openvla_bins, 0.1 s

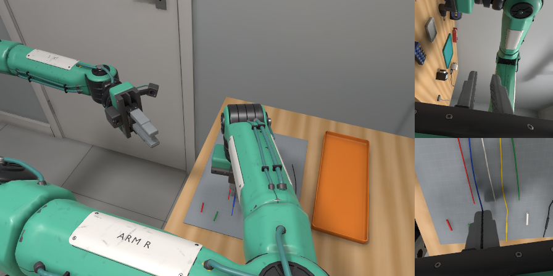R 65 121 785, -2 72 70, 98 15 -13, 1. L -111 -4 680, 61 58 -54, 2 -69 -72, 20. Camera 1506, 1 -69 -73

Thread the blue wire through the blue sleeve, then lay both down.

128 134 131 130 129 127 8 128 128 128 128 128 128 47
